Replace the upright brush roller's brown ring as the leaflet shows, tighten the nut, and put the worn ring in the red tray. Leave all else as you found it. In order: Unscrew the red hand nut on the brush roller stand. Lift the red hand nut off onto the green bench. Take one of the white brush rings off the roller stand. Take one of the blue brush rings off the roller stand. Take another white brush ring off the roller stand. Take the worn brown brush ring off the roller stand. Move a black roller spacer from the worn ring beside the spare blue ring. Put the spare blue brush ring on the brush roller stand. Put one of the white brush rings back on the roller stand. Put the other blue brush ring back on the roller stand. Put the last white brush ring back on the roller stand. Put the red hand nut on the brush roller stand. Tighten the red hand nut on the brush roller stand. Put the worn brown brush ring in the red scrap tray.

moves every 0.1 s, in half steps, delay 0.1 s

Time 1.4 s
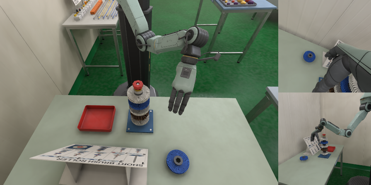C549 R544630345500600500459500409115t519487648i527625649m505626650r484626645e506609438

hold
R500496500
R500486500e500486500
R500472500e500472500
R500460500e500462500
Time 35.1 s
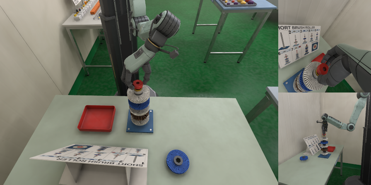C549 R494615359500600500404500472040t520526649i531585650m509586650r487548579e499591447

R501500501500480500500t502528492i498488497m499486495
R499498501500444500500i498487497m499485495r500500497
R499498501500420500500t501519496i499490498m500488497r500500497
R499498501500416500500m500489497r500500497
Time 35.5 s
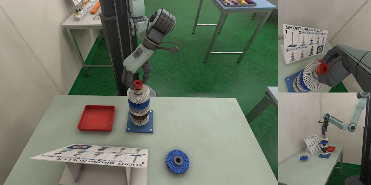C549 R494615359500600500416500446038t520528649i531584650m508585650r487549574e497593452

R499498501500420500500t500520495r500501497
R500500500499424499500t499519495r500501497
R500500500499426499500t499518496i499491498m500490497r500501497
R499498501499428499500t499517496i499492498m500491497r500501497
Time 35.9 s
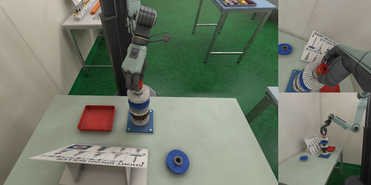C549 R494615359500600501462500408038t520527649i531584650m508585650r487550570e491595463

R499500501499430499500t499516496
R500500500499432499500r500502499
R500498500500432500500
R499498501501428499500t500519496m500490497
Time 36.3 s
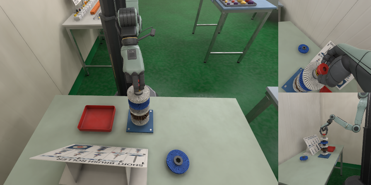C549 R494615359499600500514500401038t519527648i531583649m508585650r487551568e488596466

R500500500501426499500t500521495i499491498
R500498500501426499500m500489496
R500498500501422499500
R499500499501418499500t501516497i499493499m500492498
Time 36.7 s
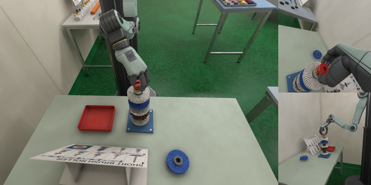C549 R494615359499600500566500424038t519527648i531583649m508585650r487552568e484594457

R500498500501412499500t500505499i500498499m500497499
R500498500501412499500t499500500i500501500m500501500
R500498500501440499500t500499500
R501498499503482500500i500501500m500501500
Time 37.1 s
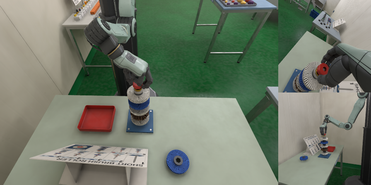C549 R494615359500600499598500478041t519525649i531585649m509586650r487552568e480589441

R500500500501534501500t499500500i500501500m500501500
R501500501500574500500t499498500i500503500m500503500
R501498504500588500500t500494500i500507500m500507500r500498503
R501498501500586500500i499507500r500499506
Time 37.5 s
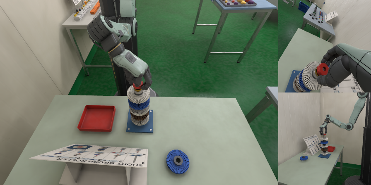C549 R494615359500600500585500448046t519523649i531587650m509588650r487552568e481590445

R500500500500582500500t501497500r500499506
R500502500500578500500r500499506
R500502500499576501500r500498505
R501500501499572501500r500498504
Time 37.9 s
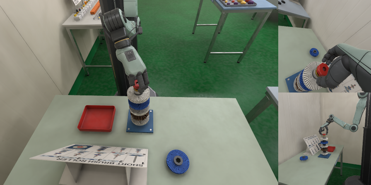C549 R494615359500600501540501408055t519519649i530593650m509593650r487550576e485595459

R501500501499570501500r500499503
R500500500499570501500
R500500500499570501500
R501500499499570501500
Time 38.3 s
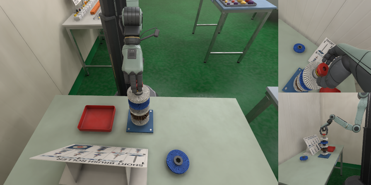C549 R494615359500600500487500401055t520519649i530593650m509593650r487548580e489596466

R501500499500572500500
R500500500500576500500
R500500500501578501500
R501500499501580501500t500504500i501497501m500496500
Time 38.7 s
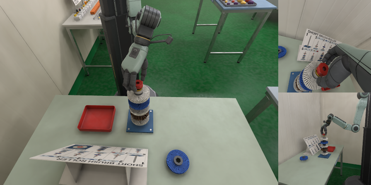C549 R494615359501600499435500424055t520519649i530593650m509593650r487548580e492595462

R501500499501586501500t500507500i501494501m500492500
R501500499501576501500t500510500i500491500m500494500
R500498500501540501500t500504500i500494500m500494500
Ri500497499m500498499
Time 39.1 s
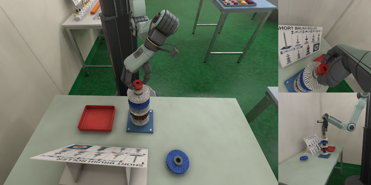C549 R494615358500600499404500470042t519526649i531586650m509587650r487548580e498591449

R500500503503502500500t501516496i499492498m499491497r500500498
Rt503530491i498486496m499485494r500500496
Rt503531491i498485497m499485495
R500498500500486500500i498484496m499484495r500500496
